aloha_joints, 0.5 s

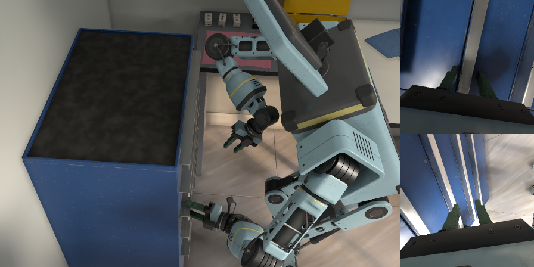R joints 113 18 -132 140 -155 94 46, 325 -111 709, 53 0 -85, -85 -1 -53, 36. L joints 67 33 -107 88 -74 -71 41, 472 118 621, 94 -33 1, 1 1 -100, 46. Torso joints 344. Base. Camera 406 990 1961, 3 -68 -73, -100 -6 3
[1.164, 0.575, -1.873, 1.532, -1.294, -1.242, 0.707, 0.42, 1.968, 0.308, -2.306, 2.449, -2.698, 1.634, 0.804, 0.33, 0.344, 0.000, 0.000, 0.000]

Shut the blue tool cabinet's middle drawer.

[1.097, 0.657, -1.923, 1.641, -1.366, -1.339, 0.678, 0.42, 1.968, 0.308, -2.306, 2.449, -2.698, 1.634, 0.804, 0.33, 0.344, 0.000, 0.000, 0.000]
